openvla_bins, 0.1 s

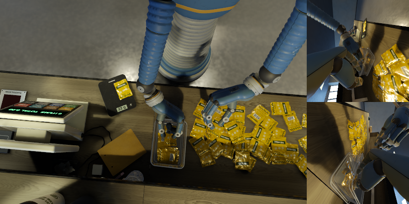R 81 171 1041, -9 89 45, 99 11 -3, 14, tips 27 47 198, 28 103 200, 11 70 120, -18 65 106. L 302 94 962, -14 88 45, 99 13 6, 30, tips 26 -47 198, 37 -102 200, 7 -103 200, -22 -104 194. Camera 1124, 0 -23 -97

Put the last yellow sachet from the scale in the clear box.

124 117 115 127 126 125 36 128 126 128 128 130 128 128 128 128 128 128 128 128 128 128 128 128 128 50 128 128 128 128 128 128 128 128 128 128 128 128
